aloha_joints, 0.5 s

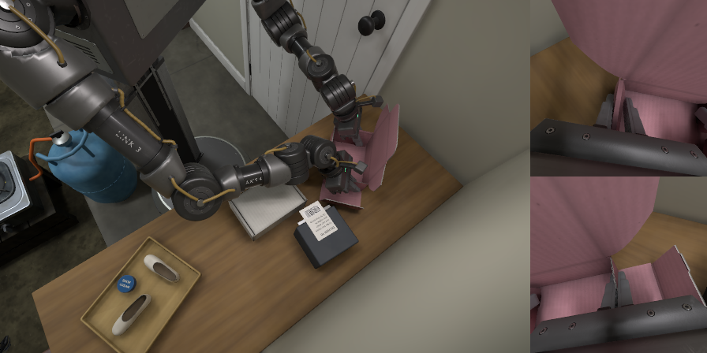R joints 38 9 -62 71 -6 -55 60, 658 -37 19, 68 12 -72, 17 -98 0, 1. L joints 28 11 -43 83 -4 -74 55, 623 126 24, 55 7 -83, 14 -99 1, 18. Torso joints 823. Base. Camera 529 -434 767, -15 39 -91, 91 41 2
[0.491, 0.183, -0.756, 1.448, -0.068, -1.300, 0.962, 0.17, 0.671, 0.160, -1.088, 1.248, -0.097, -0.954, 1.053, 0.01, 0.823, 0.000, 0.000, 0.000]

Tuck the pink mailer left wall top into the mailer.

[0.494, 0.190, -0.767, 1.445, -0.058, -1.297, 0.965, 0.06, 0.671, 0.160, -1.113, 1.229, -0.059, -0.938, 1.052, 0.00, 0.823, 0.000, 0.000, 0.000]
